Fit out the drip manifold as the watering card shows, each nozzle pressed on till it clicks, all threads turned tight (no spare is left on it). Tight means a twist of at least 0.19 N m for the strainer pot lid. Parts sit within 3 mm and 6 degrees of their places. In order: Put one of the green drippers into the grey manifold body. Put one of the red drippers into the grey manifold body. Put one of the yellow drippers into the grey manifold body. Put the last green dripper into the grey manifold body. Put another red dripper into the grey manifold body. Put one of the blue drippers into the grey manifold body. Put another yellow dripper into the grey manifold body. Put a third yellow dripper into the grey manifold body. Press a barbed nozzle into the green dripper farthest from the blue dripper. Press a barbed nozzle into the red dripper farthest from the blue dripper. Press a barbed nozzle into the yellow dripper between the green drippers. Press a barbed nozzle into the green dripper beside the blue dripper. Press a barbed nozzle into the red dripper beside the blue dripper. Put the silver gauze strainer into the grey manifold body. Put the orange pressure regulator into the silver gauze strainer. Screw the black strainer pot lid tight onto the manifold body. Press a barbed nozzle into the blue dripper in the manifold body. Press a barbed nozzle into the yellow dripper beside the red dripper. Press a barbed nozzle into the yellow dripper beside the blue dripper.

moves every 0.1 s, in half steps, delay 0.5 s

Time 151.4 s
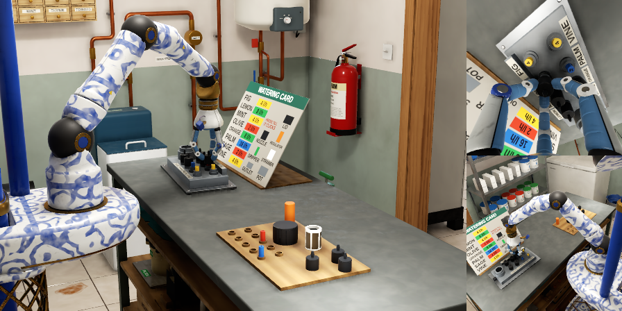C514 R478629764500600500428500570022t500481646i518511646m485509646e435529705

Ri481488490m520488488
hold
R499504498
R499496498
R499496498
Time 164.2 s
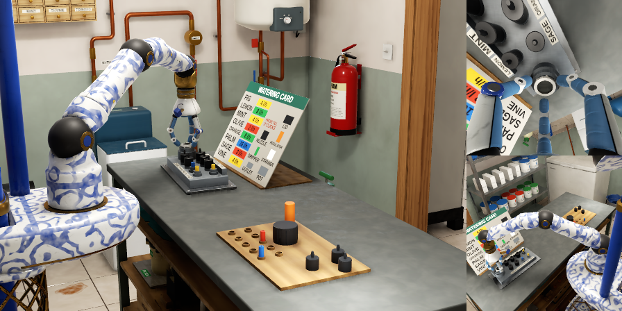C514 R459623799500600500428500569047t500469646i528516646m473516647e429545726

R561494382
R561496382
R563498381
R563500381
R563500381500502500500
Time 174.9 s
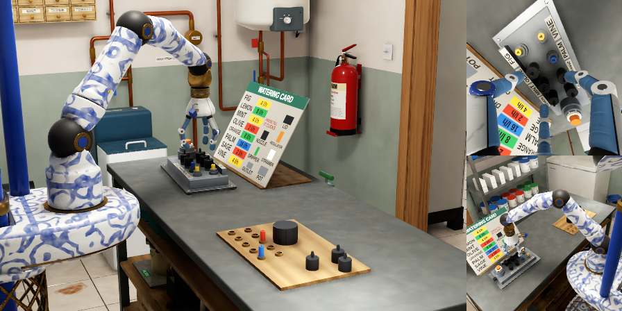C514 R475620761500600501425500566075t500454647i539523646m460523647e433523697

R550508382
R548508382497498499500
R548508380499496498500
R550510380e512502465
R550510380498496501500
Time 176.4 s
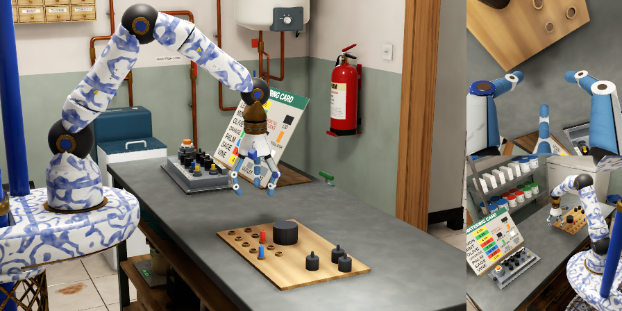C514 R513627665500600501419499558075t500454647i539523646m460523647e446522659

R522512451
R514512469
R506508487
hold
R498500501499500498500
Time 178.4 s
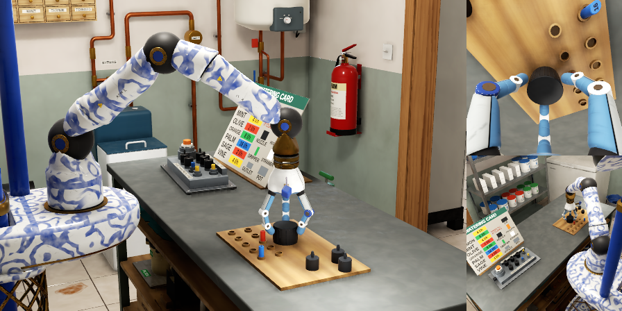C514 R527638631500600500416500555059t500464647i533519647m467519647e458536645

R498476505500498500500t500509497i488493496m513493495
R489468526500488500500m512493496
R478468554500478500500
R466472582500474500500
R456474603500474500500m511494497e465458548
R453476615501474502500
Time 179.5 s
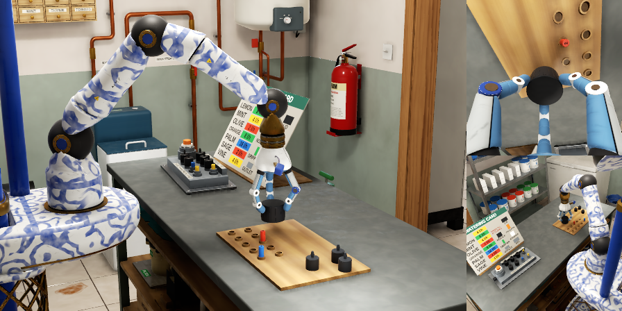C514 R518628654501600500406501535054t500466646i531517646m470517646e448524655

R450482620501474502500
R450484620501474502500
R450484620501474502500
R450484620502472499500
R452484620502472499500
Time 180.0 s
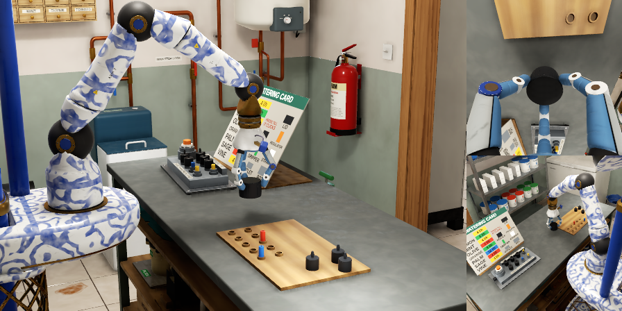C514 R505623686500600500401500511054t500466646i531517646m470517646e439518665

R450484618501474502500
R450486620501474502500
R450486620501474502500
R450486618502474499500
R450486620502472499500
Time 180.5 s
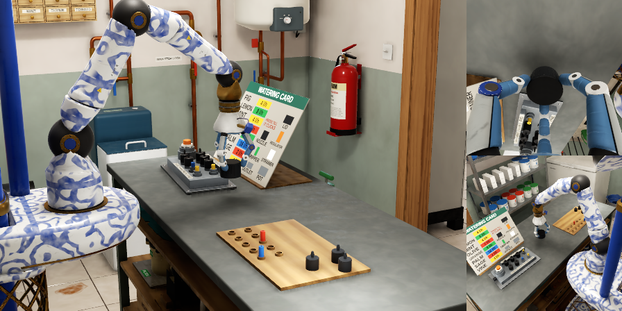C514 R492619718501600500401501486054t500466646i531517646m470517646e435517675

R450486620502472499500e503526563
R450488620501472502500
R450488620501474502500
R450488618502474499500
R451490616502474499500
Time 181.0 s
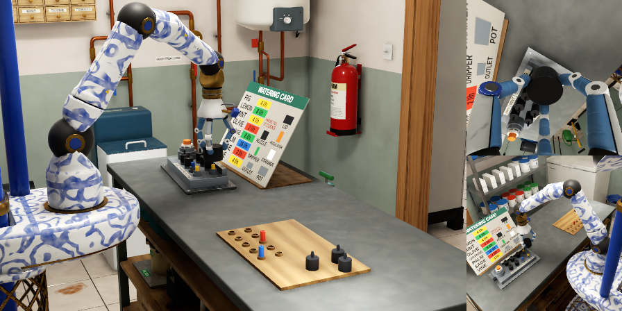C514 R479615750500600500407500462054t500466646i531517646m470517646e437521688

R453492611502474499500
R461496597502474499500
R468498577502474499500
R479500551502484499500
R487504533
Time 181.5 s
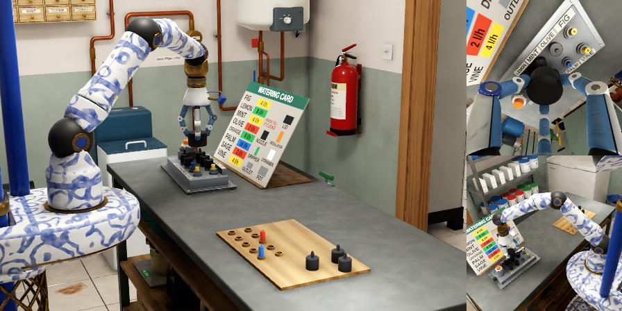C514 R466612781500600499420499441054t500466646i531517646m470517646e438533708

R495504515
hold
hold
hold
R498510501
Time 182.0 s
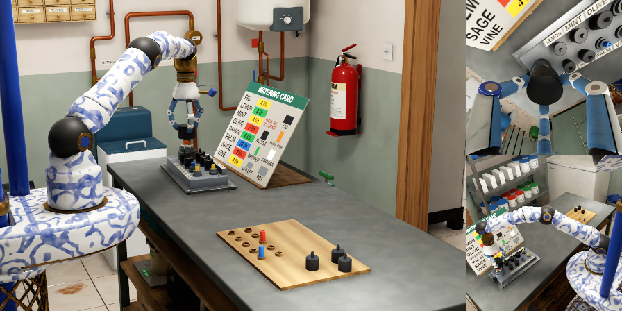C514 R459612800500600499431499428054t500466646i531517646m470517646e435546723

R498520501
R500526500
R502526499
R500522500
R499516498
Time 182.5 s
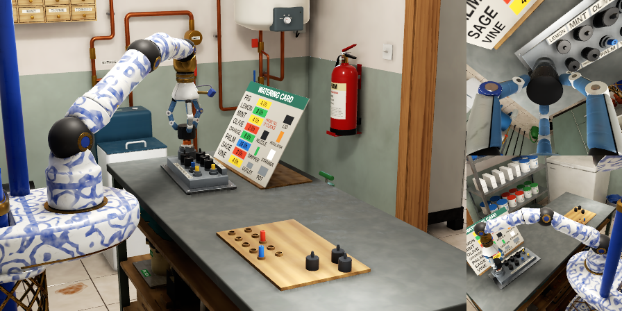C514 R458613800500600500430500428054t500466646i531517646m470517646e435546723

R499512498
R500510500
R500508500
R500506500
hold
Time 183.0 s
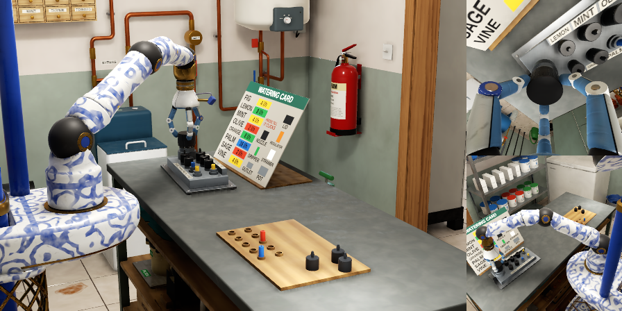C514 R458619800500600500430500428054t500466646i531517646m470517646e435547723

hold
R500502500500544500500
R500502500500588500500
R500502500500608500500
R500502500500608500500
R500502500498608501500m510492497
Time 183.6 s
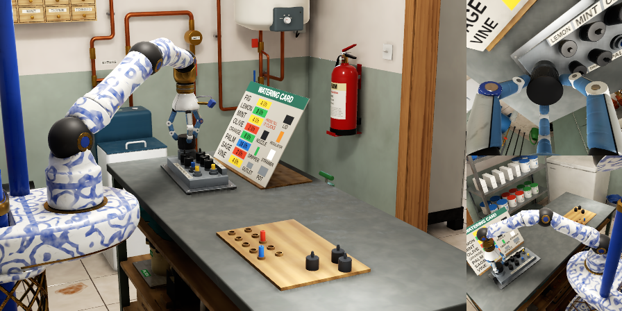C514 R458621800500600500430500428053t500466646i531518646m470518646e436547723

R500502500498608501500
R500502500500610500500
R500502500500610500500
R501502502500608500500
R501502502498610501500
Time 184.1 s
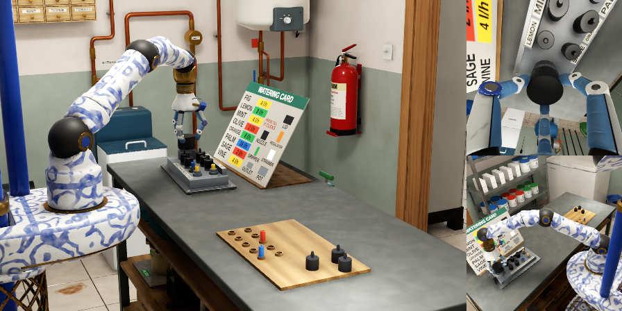C514 R458621800500600500400500499054t500466646i532517646m470518646e432546724

R501502502500610500500
R501502502500608500500
R500502500501608502500
R499502503501608502500
R499502503500608500500
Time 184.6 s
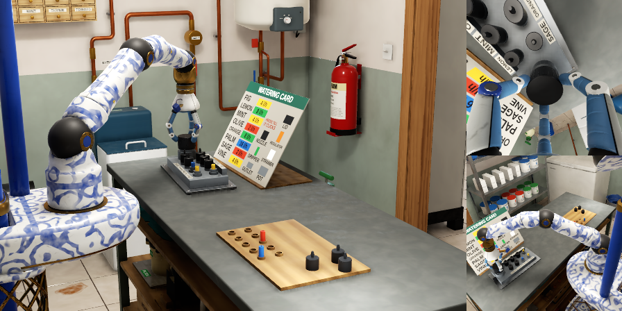C514 R458621800501600500445500583054t500465646i532516646m470517646e428545726

R499502503498608501500
R501502502500608500500
R501502502500606500500
R501502502500606500500
R501502502500608500500
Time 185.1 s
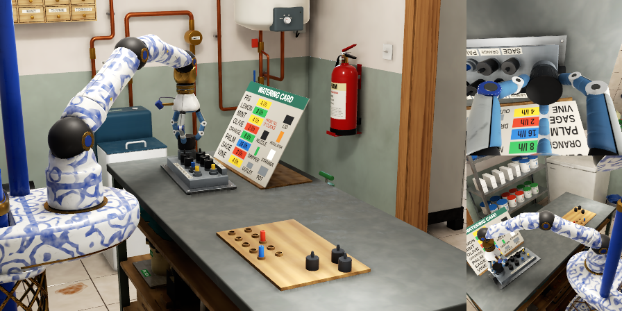C514 R458621800500600500541500591054t500465646i532516646m470516646e424545728

R501502502500610500500
R501502502500610500500
R501502502500608500500e478504511
R501502502500608500500
R501502502500608500500
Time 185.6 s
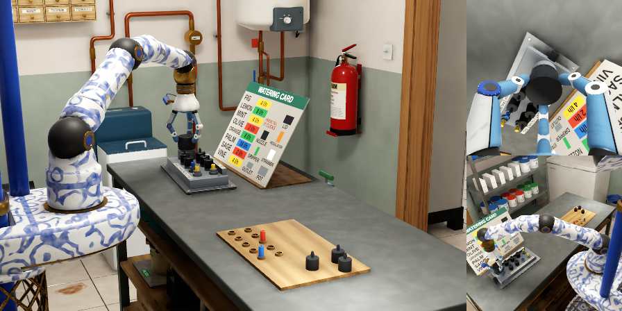C514 R458621800500600500599500517054t500465646i530516646m469516646e420545730

R501502502500608500500t500510498i491494498m512494497
R501502502500608500500
R501502502500608500500
R501502502500608500500
R503502501500602500500
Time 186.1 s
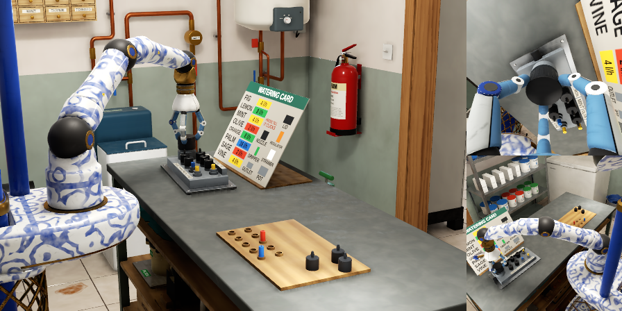C514 R458622800500600500568500426054t500465646i530517646m469517647e416546732

R503502501500576500500i490492497
R502502499500546500500e485512512
R502504499498532501500e471526520
R502504499498528501500e460542529
R504504499500528500500e454560535
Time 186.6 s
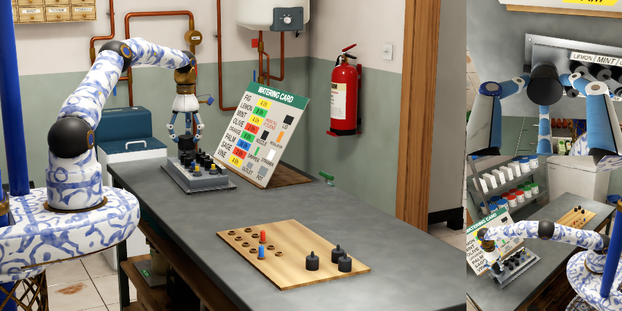C514 R458622800500600500475500403054t500467646i531518646m470518647e412548734

R506504498500528500500e453588540
R506502500499524498500e465616542
R499502503499512498500e480612531
R495502504e492568514
Re501524504
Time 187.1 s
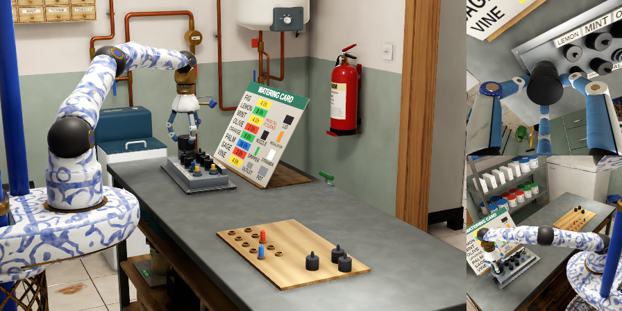C514 R458622800499600500439499421053t500467646i531517646m470518647e404556739

Rt500508497i489493496
hold
Rt500505498i493496498m506495498
R500500500t500501500i499499500m501499500
Rt500499500i501500500m499500500
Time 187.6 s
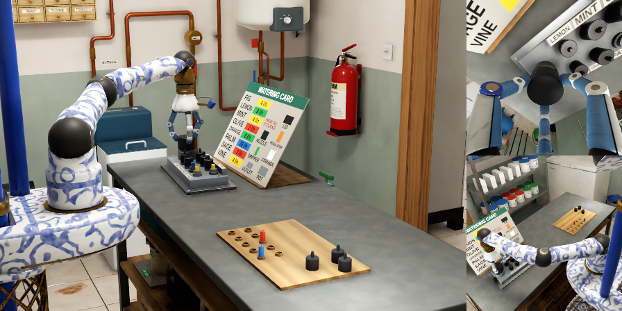C514 R458622800500600500428500431053t500467646i532518646m470518647e399575745

Rt500499500i501501500m498501500
R501498502500494500500t500498500i501501500m498501500
R500498500500484500500t500498500i502501500m497502500e500506500
R500500500502464499500t500493500i505503500m495503500
R500500500502430499500
R500500500500402500500i502502500m497501500
R500500500499390498500i499500500
R500500500499388498500
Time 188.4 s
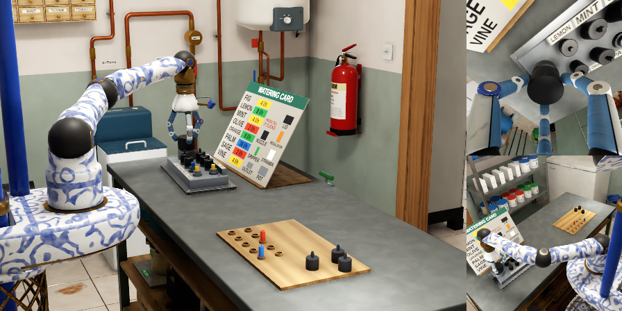C514 R458622800500600500430500428059t500464646i535519646m468519647e400576746

R499498498500390500500
R502498499500390500500
R502498499502388499500e497498499
R500500500502388499500
R499500498500388500500
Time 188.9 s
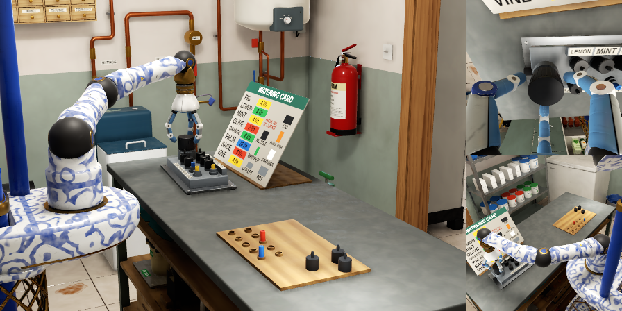C514 R458622801500600500499500400069t500458646i538521646m464521647e399574745

R499500498499388498500e501498502
R500500500499390498500
R500500500500390500500
R500498500500390500500e502498499
R500498500500388500500
